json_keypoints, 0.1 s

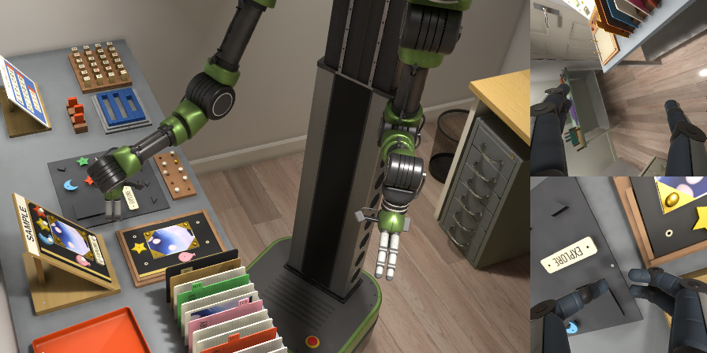R 519 -360 35, -7 -4 -100, 75 66 -8, 24, tips 0 -21 129, 12 20 130, -12 20 130. L 404 373 240, 69 32 -65, -59 -28 -76, 126, tips 0 75 145, 12 -74 147, -12 -74 147. Base. Camera 1414 688 1434, -62 -40 -68, -60 80 8
{"right": {"points": [527.2, -354.8, 154.4, 502.8, -374.2, 36.4, 535.7, -345.3, 33.0], "thumb": [0.0, -21.0, 129.1], "index": [11.5, 20.1, 130.3], "middle": [-11.5, 20.0, 130.2]}, "left": {"points": [321.3, 335.4, 318.0, 361.0, 353.3, 184.4, 447.1, 393.6, 295.4], "thumb": [0.0, 75.2, 145.4], "index": [11.5, -74.1, 146.5], "middle": [-11.5, -74.1, 146.5]}, "base": [0.0, 0.0, 0.000]}

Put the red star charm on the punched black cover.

{"right": {"points": [502.2, -425.0, 154.6, 478.5, -444.9, 36.6, 511.9, -416.4, 33.3], "thumb": [0.0, -21.1, 129.1], "index": [11.5, 20.2, 130.2], "middle": [-11.5, 20.2, 130.2]}, "left": {"points": [321.4, 335.4, 318.0, 361.0, 353.4, 184.4, 447.2, 393.6, 295.3]}, "base": [0.0, 0.1, 0.000]}
